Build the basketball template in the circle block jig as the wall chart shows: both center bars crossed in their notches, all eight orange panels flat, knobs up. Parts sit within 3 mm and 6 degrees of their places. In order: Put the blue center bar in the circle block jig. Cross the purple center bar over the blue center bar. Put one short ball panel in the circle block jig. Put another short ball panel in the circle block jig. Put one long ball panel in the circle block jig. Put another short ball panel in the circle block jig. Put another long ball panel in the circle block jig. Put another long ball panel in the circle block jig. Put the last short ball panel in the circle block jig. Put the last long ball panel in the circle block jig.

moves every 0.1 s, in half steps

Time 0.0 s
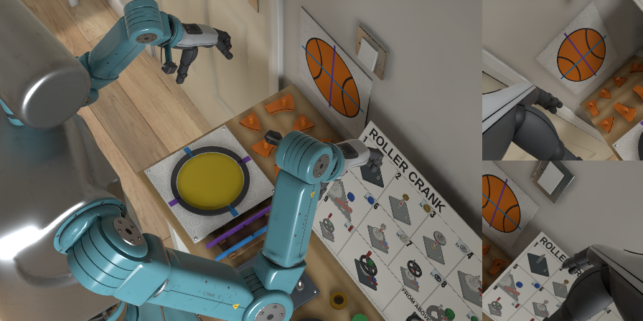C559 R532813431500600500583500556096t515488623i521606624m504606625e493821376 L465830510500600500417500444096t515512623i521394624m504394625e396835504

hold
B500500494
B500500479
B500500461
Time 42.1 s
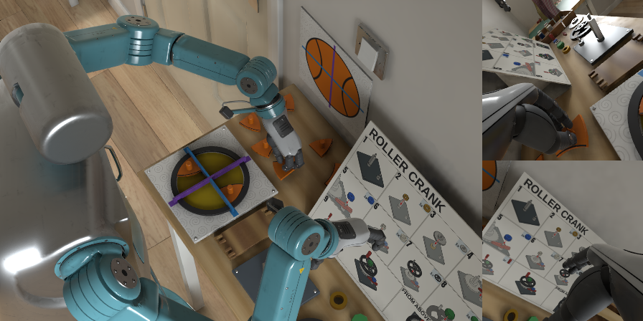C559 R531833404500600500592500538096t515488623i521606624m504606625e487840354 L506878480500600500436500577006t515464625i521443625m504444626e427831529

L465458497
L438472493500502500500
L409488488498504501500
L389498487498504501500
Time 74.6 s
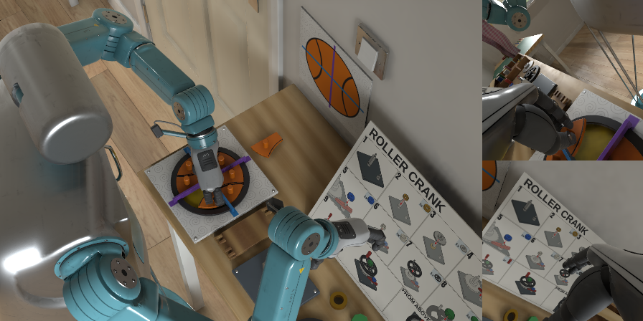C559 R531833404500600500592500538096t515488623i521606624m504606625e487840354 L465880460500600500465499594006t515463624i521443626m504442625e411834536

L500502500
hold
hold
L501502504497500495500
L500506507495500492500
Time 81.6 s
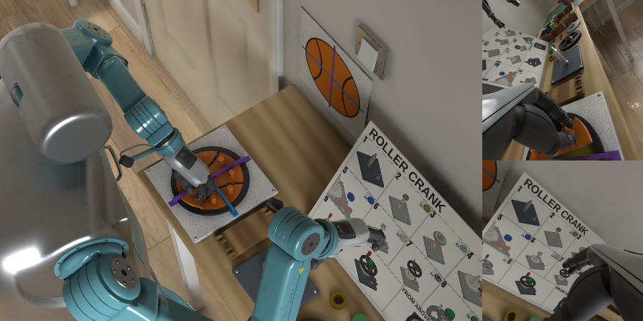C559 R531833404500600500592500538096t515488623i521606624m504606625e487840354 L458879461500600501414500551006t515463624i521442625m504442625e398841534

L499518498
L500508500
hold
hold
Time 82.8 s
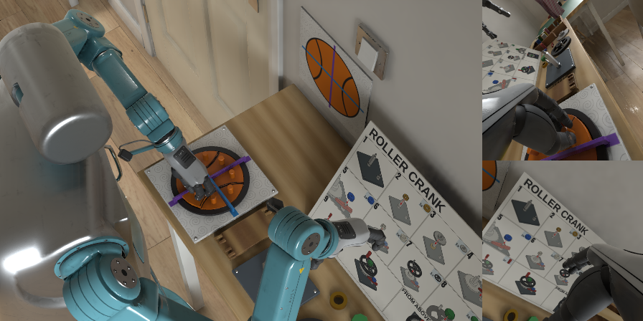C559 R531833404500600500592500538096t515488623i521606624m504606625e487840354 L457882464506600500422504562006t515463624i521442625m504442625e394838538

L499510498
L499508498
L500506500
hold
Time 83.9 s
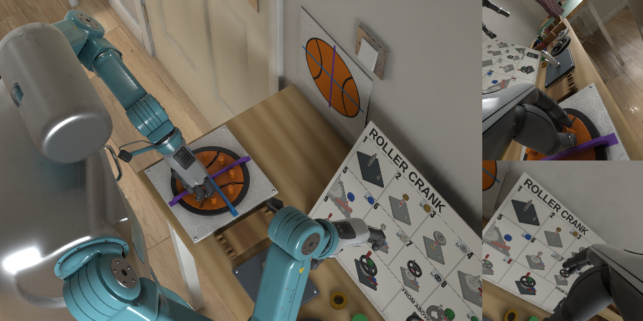C559 R531833404500600500592500538096t515488623i521606624m504606625e487840354 L457881463506600500422504562010t515465624i521440625m504440626e394838538

L501460502i500498500
L502444506500502500500i500499500
L506432532501506502500t500501500
L510430563501514504500
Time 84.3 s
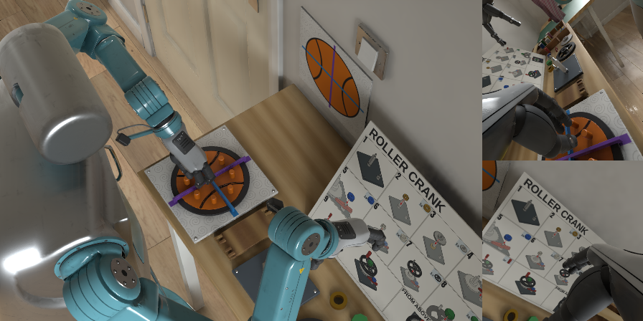C559 R531833404500600500592500538096t515488623i521606624m504606625e487840354 L458869468505600500424504565014t515467624i521439625m504438626e396833541

L518432593501520504500t500501500
L521438613499524506500
L522450614500524507500
L522466603499522506500
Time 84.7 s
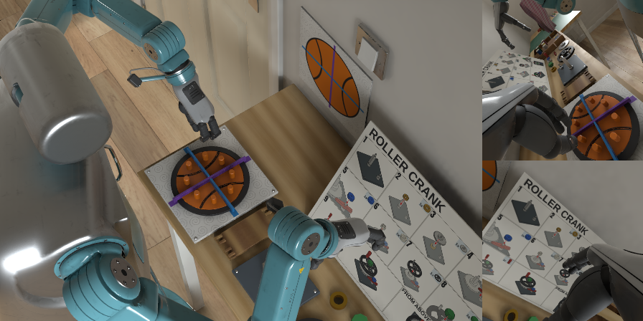C559 R531833404500600500592500538096t515488623i521606624m504606625e487840354 L462858490501600500436501576015t515468624i521439625m504438626e391814552

L515482574499516503500
L508494545501510502500
L503500519501504502500
L502500506
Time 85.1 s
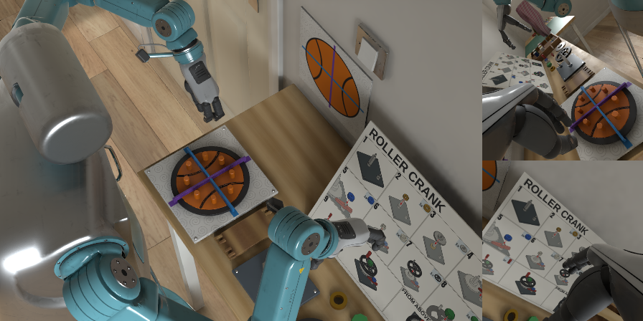C559 R531833404500600500592500538096t515488623i521606624m504606625e487840354 L464856499500600500440500580015t515468624i521439625m504438626e388810553

hold
hold
hold
hold
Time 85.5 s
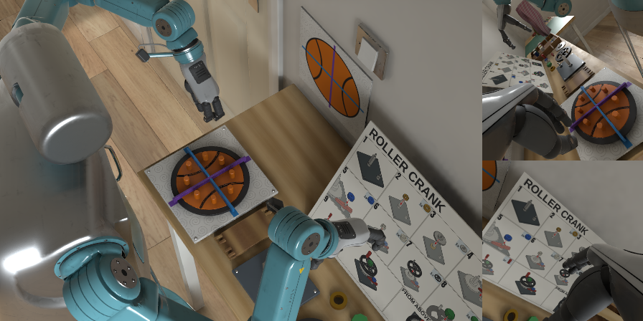C559 R531833404500600500592500538096t515488623i521606624m504606625e487840354 L464856499500600500440500580015t515468624i521439625m504438626e389810553

hold
hold
hold
hold
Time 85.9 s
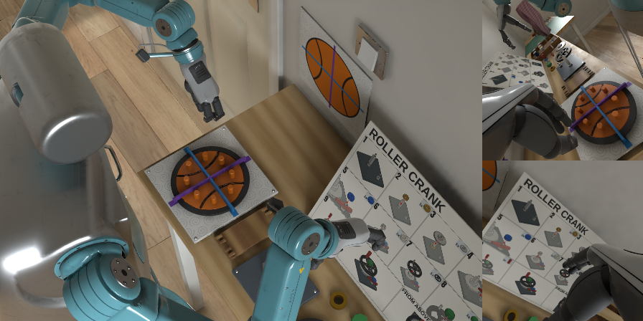C559 R531833404500600500592500538096t515488623i521606624m504606625e487840354 L464856499500600500440500580015t515468624i521439625m504438626e389810553

done
